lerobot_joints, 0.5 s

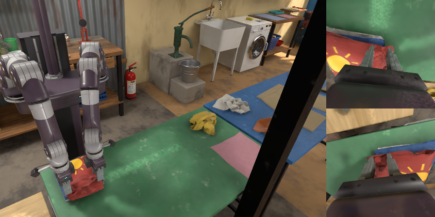R joints -4 56 14 89 0 21 -86, 481 -161 876, 0 0 -100, -100 0 0, 36. L joints -26 57 25 64 0 33 -64, 489 -23 874, 1 0 -100, 100 -1 1, 36. Torso joints 810. Base. Camera 1203 -265 1709, -64 54 -55, 61 79 6
{"right_j1.pos": -3.8, "right_j2.pos": 56.3, "right_j3.pos": 13.8, "right_j4.pos": 89.4, "right_j5.pos": 0.4, "right_j6.pos": 20.6, "right_j7.pos": -86.3, "right_grip.pos": 38, "left_j1.pos": -26.4, "left_j2.pos": 57.4, "left_j3.pos": 24.7, "left_j4.pos": 64.4, "left_j5.pos": -0.5, "left_j6.pos": 32.9, "left_j7.pos": -63.7, "left_grip.pos": 39, "t1.pos": 809.8, "forward.pos": 0.0, "left.pos": 0.0, "turn_left.pos": 0.0}

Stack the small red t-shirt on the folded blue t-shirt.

{"right_j1.pos": -3.7, "right_j2.pos": 57.8, "right_j3.pos": 11.9, "right_j4.pos": 85.8, "right_j5.pos": 0.3, "right_j6.pos": 24.5, "right_j7.pos": -86.3, "right_grip.pos": 38, "left_j1.pos": -25.3, "left_j2.pos": 59.6, "left_j3.pos": 22.2, "left_j4.pos": 61.0, "left_j5.pos": -0.1, "left_j6.pos": 36.2, "left_j7.pos": -65.1, "left_grip.pos": 39, "t1.pos": 809.8, "forward.pos": 0.0, "left.pos": 0.0, "turn_left.pos": 0.0}
